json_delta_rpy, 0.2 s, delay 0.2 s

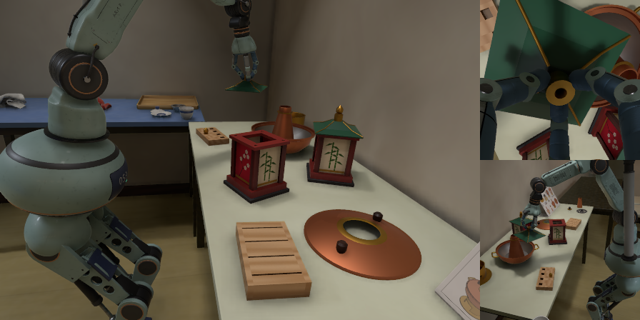R 460 348 286, 20 13 -97, 87 -48 12, 21, tips 0 -19 146, 15 9 146, -17 9 147. Base. Camera 336 -851 411, 9 92 -37, 100 -7 5

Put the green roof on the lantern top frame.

{"arm": {"position": {"x": 0.0, "y": -47.6, "z": -1.0}, "rotation": {"roll": -0.2, "pitch": 0.0, "yaw": -4.9}, "grip": 0.04}}
